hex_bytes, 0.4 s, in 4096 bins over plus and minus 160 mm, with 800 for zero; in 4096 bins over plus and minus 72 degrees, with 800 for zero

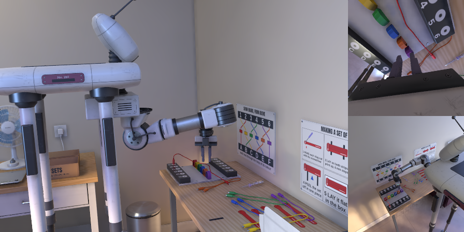R 143 506 1735, -2 100 -9, 99 0 -16, 21. Base. Camera 608, -1 16 99, 100 5 0

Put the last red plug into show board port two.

586B689AF75261D5D3CE2800800800
